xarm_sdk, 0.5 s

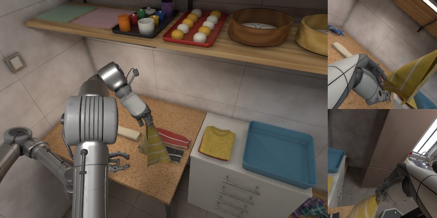R 629 -66 1216, 13 -16 -98, -51 -86 8, 0, tips 17 43 136, 26 53 135, 7 49 134, -11 46 60. L 542 31 1000, 54 -80 -25, -83 -56 0, 27, tips 15 -29 134, 25 -72 135, 7 -72 136, -11 -43 72. Base. Camera 176 -370 1806, 64 33 -69, 41 -91 -5
right.set_servo_cartesian([628.8, -66.5, 1215.9, 175.5, -11.1, -29.7])
right.set_gripper_position(0)
right.move_thumb(17.1, 42.5, 135.8)
right.move_index(25.6, 53.5, 135.4)
right.move_middle(7.4, 48.8, 134.0)
right.move_ring(-10.7, 46.2, 60.0)
left.set_servo_cartesian([542.0, 30.8, 1000.0, -179.7, -75.4, -56.2])
left.set_gripper_position(225)
left.move_thumb(14.9, -28.7, 134.5)
left.move_index(25.3, -72.3, 135.0)
left.move_middle(6.6, -72.5, 135.7)
left.move_ring(-10.7, -43.4, 71.7)
base.move(0.0, 0.0, 0.0)

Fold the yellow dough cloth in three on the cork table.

right.set_servo_cartesian([628.8, -66.7, 1215.8, 175.5, -11.1, -29.7])
right.move_thumb(20.2, 66.2, 127.6)
right.move_index(22.4, 42.8, 131.8)
right.move_middle(5.5, 43.0, 130.7)
right.move_ring(-10.7, 45.4, 60.6)
left.set_servo_cartesian([530.6, -15.5, 993.0, -178.9, -77.0, -42.0])
left.move_thumb(15.3, -28.6, 133.7)
left.move_index(25.3, -72.4, 135.0)
left.move_ring(-10.7, -43.4, 71.8)
base.move(-0.1, 0.0, 0.0)
